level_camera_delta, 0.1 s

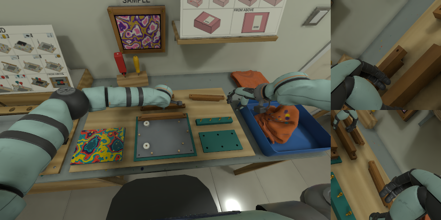R 295 409 322, 0 100 0, -41 0 91, 29, tips 13 19 104, 18 60 106, 4 60 105. L -8 532 419, 0 100 0, 9 0 -100, 42, tips 13 -12 105, 18 -66 106, 4 -66 105. Base. Camera 579, 1 81 58, 100 -1 0

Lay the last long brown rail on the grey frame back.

R500500500500500500501t500500500i500500500m500500500 L501508500t500500500i500500500 B500500500
